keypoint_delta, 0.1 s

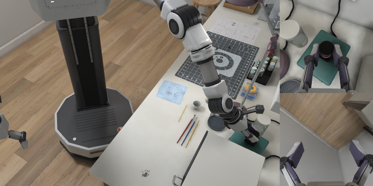R -380 664 373, 0 100 0, 97 0 24, 96. L 449 839 543, 72 68 -14, -19 0 -98, 29. Camera 941, 1 74 67, 100 -1 0

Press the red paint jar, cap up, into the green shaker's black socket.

R500500500500500500500500500 L500505501505500528494500470
